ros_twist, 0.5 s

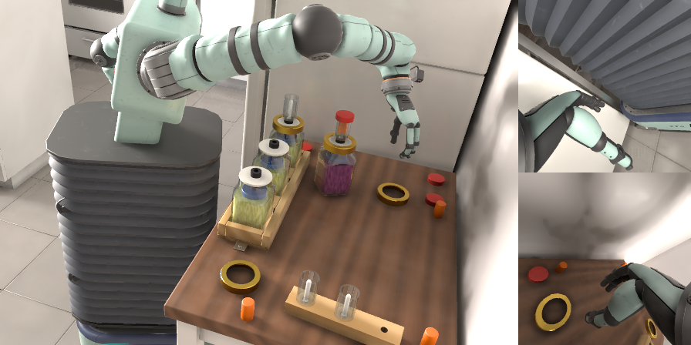R 588 -250 971, -1 0 -100, 19 -98 0, 48, tips 13 9 105, 18 69 105, 3 69 105. L 53 285 513, 0 0 -100, -65 76 0, 81, tips 13 10 103, 18 -89 104, 3 -89 105. Base. Camera 183 -1212 1521, 9 83 -55, 100 -5 8

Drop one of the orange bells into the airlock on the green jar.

right_twist: {linear: {x: 0.178, y: -0.088, z: -0.144}, angular: {x: 0.02, y: 0.00, z: 0.65}}
right_gripper: {position: 0.048}
right_thumb: {thumb_x: 0.000, thumb_y: 0.000, thumb_z: 0.000}
right_index: {index_x: 0.000, index_y: 0.000, index_z: 0.000}
right_middle: {middle_x: 0.000, middle_y: 0.000, middle_z: 0.000}
left_twist: {linear: {x: 0.000, y: 0.000, z: 0.000}, angular: {x: 0.00, y: 0.00, z: 0.00}}
left_gripper: {position: 0.081}
left_thumb: {thumb_x: 0.000, thumb_y: 0.000, thumb_z: 0.000}
left_index: {index_x: 0.000, index_y: 0.000, index_z: 0.000}
left_middle: {middle_x: 0.000, middle_y: 0.000, middle_z: 0.000}
cmd_vel: {linear: {x: 0.000, y: 0.000}, angular: {z: 0.000}}
